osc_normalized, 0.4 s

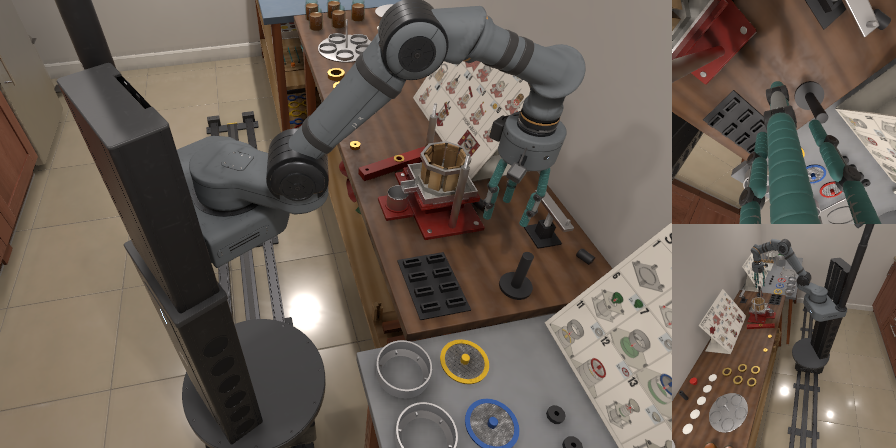R 469 -371 970, 0 1 -100, 91 -42 -1, 65. Base. Camera -219 -708 1648, 42 55 -72, 79 -62 -1

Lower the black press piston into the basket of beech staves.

[-0.065, -0.390, -0.117, -0.002, 0.003, 0.014, 0.32, 0.000, 0.000, 0.000]
